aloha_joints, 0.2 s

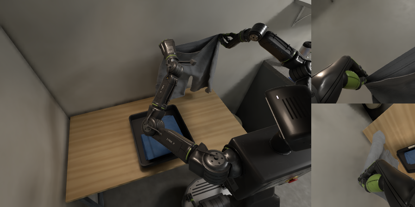R joints 110 33 -77 74 73 -69 -150, 695 -175 543, 97 24 2, 2 0 -100, 0, tips 14 46 123, 22 51 126, 4 51 127, -12 47 122, -27 48 109. L joints 77 33 -44 92 14 -50 46, 695 179 538, 87 -10 -49, -49 4 -87, 0, tips 12 -43 123, 21 -48 125, 4 -51 127, -12 -47 122, -27 -49 109. Torso joints 453. Base. Camera -120 467 1029, 64 -16 -75, -28 -96 -4
[1.344, 0.583, -0.764, 1.607, 0.244, -0.871, 0.801, 0.00, 0.012, -0.043, 0.123, 0.021, -0.048, 0.125, 0.004, -0.051, 0.127, -0.012, -0.047, 0.122, -0.027, -0.049, 0.109, 1.917, 0.579, -1.347, 1.289, 1.282, -1.209, -2.625, 0.00, 0.014, 0.046, 0.123, 0.022, 0.051, 0.126, 0.004, 0.051, 0.127, -0.012, 0.047, 0.122, -0.027, 0.048, 0.109, 0.453, 0.000, 0.000, 0.000]

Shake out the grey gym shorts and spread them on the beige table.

[1.306, 0.587, -0.756, 1.617, 0.211, -0.850, 0.816, 0.00, 0.022, -0.084, 0.096, 0.018, -0.024, 0.110, 0.005, -0.034, 0.117, -0.012, -0.048, 0.122, -0.027, -0.049, 0.109, 1.891, 0.586, -1.353, 1.309, 1.259, -1.188, -2.604, 0.00, 0.022, 0.084, 0.098, 0.018, 0.024, 0.111, 0.005, 0.036, 0.118, -0.012, 0.047, 0.122, -0.027, 0.048, 0.109, 0.453, 0.000, 0.000, 0.000]
